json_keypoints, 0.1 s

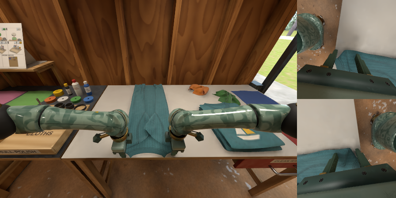R 462 -115 837, 13 0 -99, -99 0 -13, 54. L 453 113 836, 10 -1 -99, 99 0 10, 55. Base. Head 0 35. Camera 181 0 1317, 82 0 -58, 0 -100 0
{"right": {"points": [447.0, -115.5, 955.7, 499.1, -114.9, 841.3, 425.3, -115.0, 831.9]}, "left": {"points": [440.6, 113.7, 955.0, 490.1, 113.0, 839.5, 415.8, 112.8, 831.8]}, "base": [0.0, 0.0, 0.000], "head": [-0.001, 0.619]}

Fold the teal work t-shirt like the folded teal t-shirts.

{"right": {"points": [449.2, -115.7, 952.5, 501.8, -115.0, 838.6, 429.0, -115.1, 828.6]}, "left": {"points": [443.3, 114.1, 949.7, 494.1, 113.1, 835.1, 421.8, 112.8, 826.1]}, "base": [0.3, 0.1, -0.001]}
